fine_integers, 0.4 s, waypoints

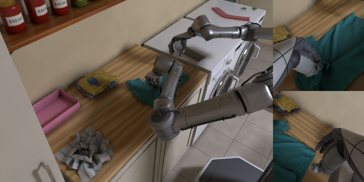R 668 -122 129, -4 21 -98, 98 20 0, 39, tips 14 23 134, 25 78 136, 6 78 135, -12 79 132. L 615 137 55, -21 -13 -97, -97 12 20, 0, tips 18 -49 132, 21 -63 136, 7 -60 135, -11 -54 131. Base. Camera 54 969 915, 49 -56 -67, -76 -65 0
66803,-12244,12870,-18837,-22985,-2019,3921,1405,2293,13389,2460,7838,13565,641,7828,13536,-1163,7907,13158,61533,13711,5472,19345,-21501,-705,0,1846,-4885,13188,2102,-6266,13614,691,-6032,13532,-1115,-5416,13124,0,0,0

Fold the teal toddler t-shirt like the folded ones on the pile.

66812,-12252,12858,-18833,-22984,-2019,3944,1442,2327,13395,2457,7772,13562,638,7834,13532,-1159,7841,13153,63019,14012,3513,20887,-18931,-1509,0,2148,-7893,11482,2137,-3794,12516,575,-4853,12909,-1117,-5470,13118,-24,8,0
